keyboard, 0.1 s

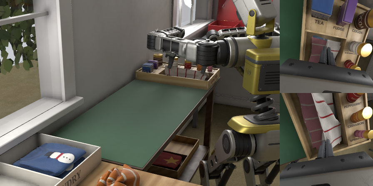R 350 601 2013, -14 96 26, 44 -18 88, 2. L 175 596 2092, -15 95 26, 44 -17 88, 2. Base. Camera 678, 0 34 94, 100 -1 0

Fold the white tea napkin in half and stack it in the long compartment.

R> a2 f5 s4 x2 L> a3 f6 s4 x2
